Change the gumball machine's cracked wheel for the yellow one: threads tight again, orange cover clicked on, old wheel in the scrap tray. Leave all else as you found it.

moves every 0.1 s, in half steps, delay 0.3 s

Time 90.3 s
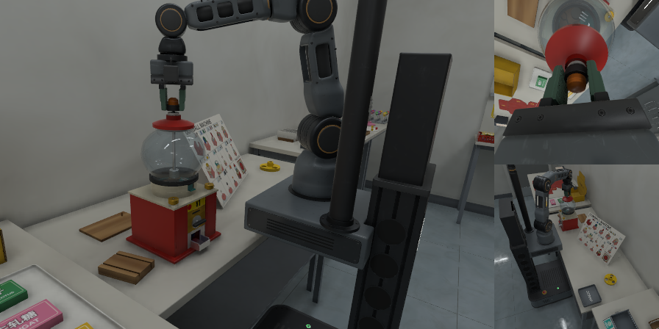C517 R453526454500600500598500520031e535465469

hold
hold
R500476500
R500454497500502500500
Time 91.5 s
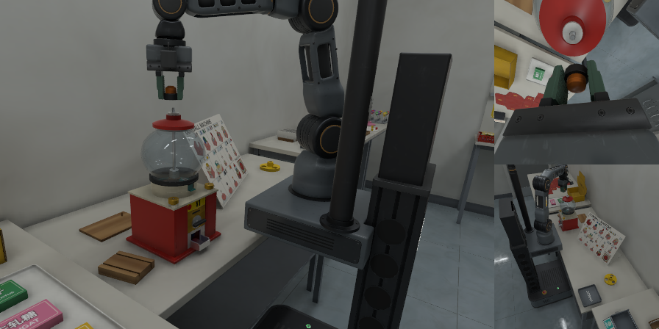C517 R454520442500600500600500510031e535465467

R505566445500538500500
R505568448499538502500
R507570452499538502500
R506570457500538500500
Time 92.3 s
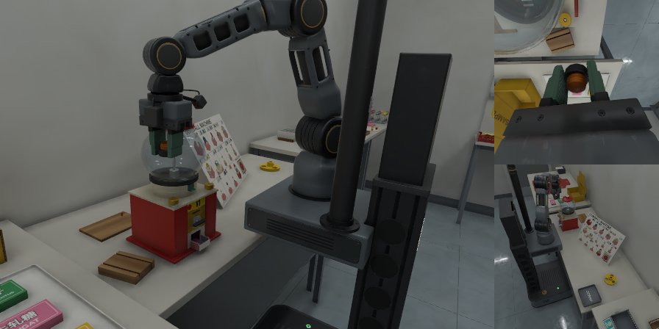C517 R456548419500600501589500455031e526469458

R505578468499538502500
R505578471500538500500
R502580474500538500500
R503580477500538500500
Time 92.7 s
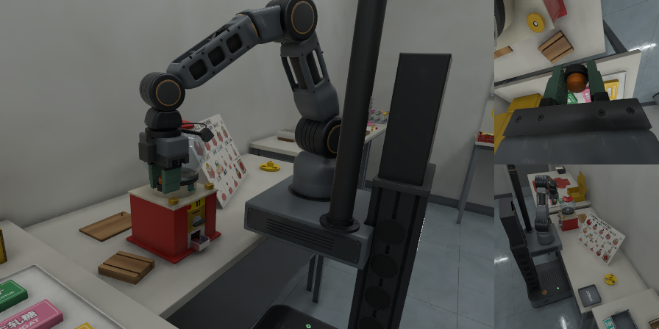C517 R457564411500600500573500432031e520473452

R503580480499538502500
R504582482499538502500
R503584487500538500500
R501584488500536500500
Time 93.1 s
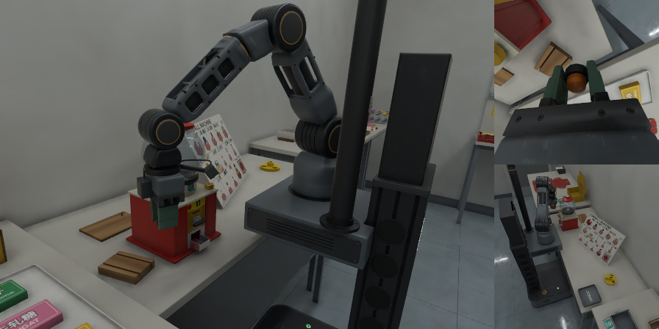C517 R458581405501600500551500414031e513479445

R501584493500530500500
R501582496499522502500
R501566498
R503550500
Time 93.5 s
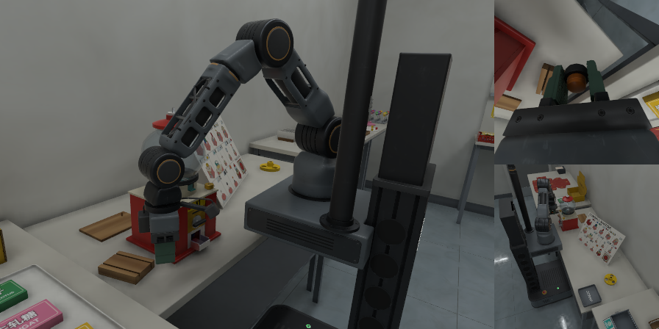C517 R458599402500600500526500403031e506488438

R502536501500500500500
R500528500
R500514500
R500506500
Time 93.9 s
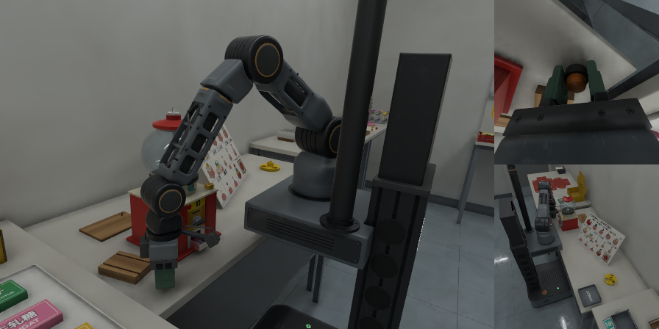C517 R458613402500600500519500402031e500496434

hold
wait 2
R500504500
hold
hold
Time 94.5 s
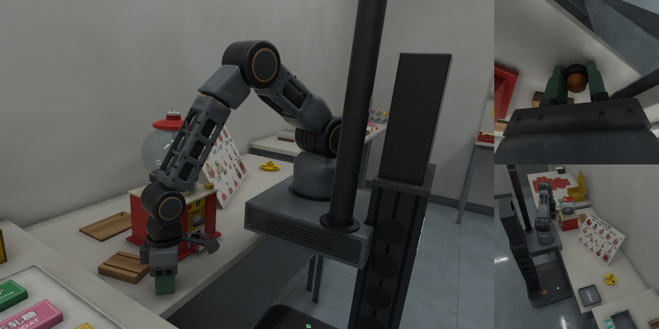C517 R458616402500600500519500402031e499499433

R500502500
R500500500500500500517
hold
hold
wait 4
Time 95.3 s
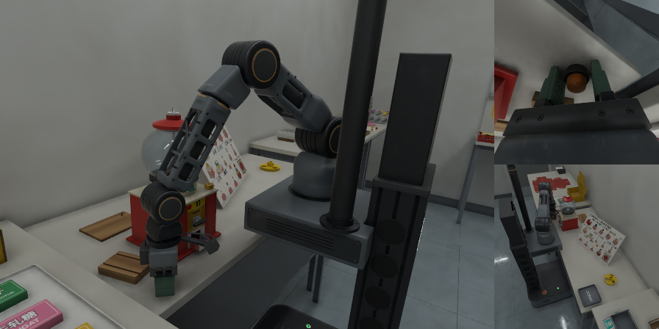C517 R458616402500600500519500402045e499499433

hold
R500476500
R499452502500500500494
R499426502
R499410502
R499398504
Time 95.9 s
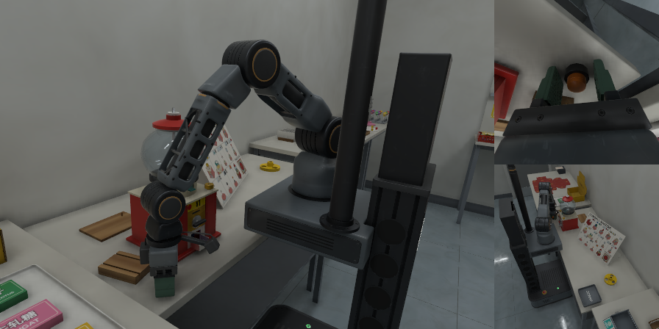C517 R458614402500600500519500402048e500498433

R499394507
R497392510
R499392514
R497392520
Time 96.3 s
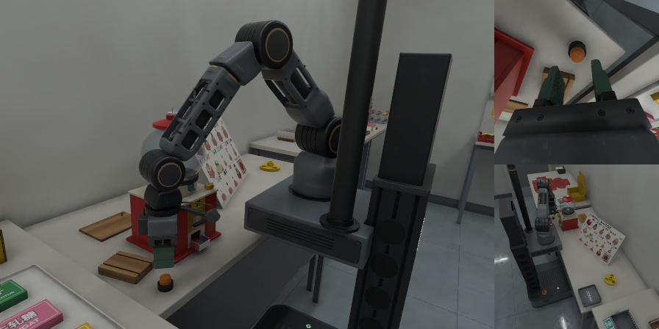C517 R458596402500600500519500402042e506487438

R496394525
R495396529
R496398535
R495400542
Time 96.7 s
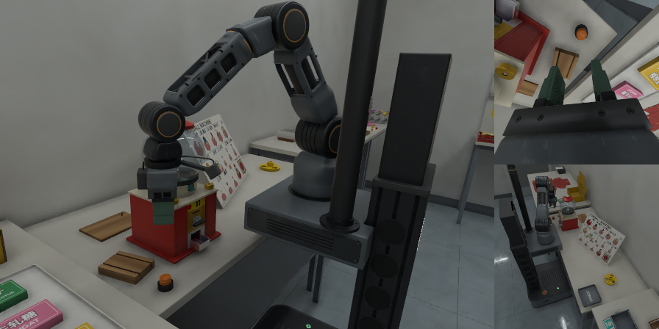C517 R458573406500600500519500402042e516477447

R494402546
R494408553500502500500
R493412561
R492414569
